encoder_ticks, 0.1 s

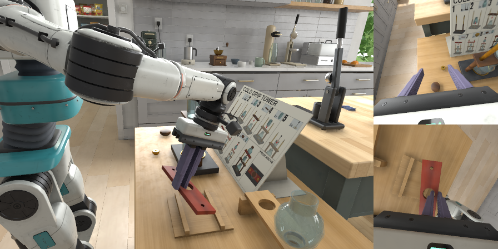R joints 72 55 -88 91 -89 95 116, 387 -326 98, -36 -2 -93, -92 -18 36, 11. L joints 54 54 -61 129 -140 83 61, 503 199 212, 61 -5 -79, -9 -100 0, 80. Torso joints 395. Base. Camera 245 -810 448, 29 89 -35, 95 -30 3
2866,2669,1044,3081,1036,3128,3367,11,2667,2657,1350,3510,451,2996,2743,80,395,0,0,2048

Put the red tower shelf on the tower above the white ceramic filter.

2891,2664,1052,3116,1038,3162,3301,0,2666,2657,1350,3510,452,2995,2743,80,395,0,0,2048
